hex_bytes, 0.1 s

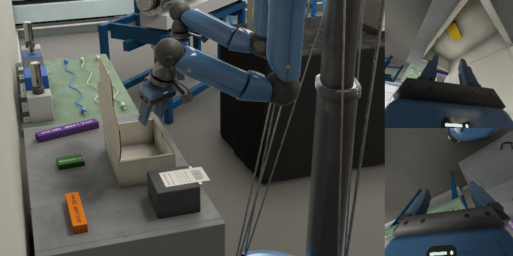R -53 698 2059, 0 100 0, -4 0 -100, 94. L -128 646 1532, -27 91 31, -69 4 -72, 50. Base. Camera 1701, -1 41 91, 100 2 0

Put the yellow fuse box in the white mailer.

80080080080080080000081082D8817998646BB77D800800800
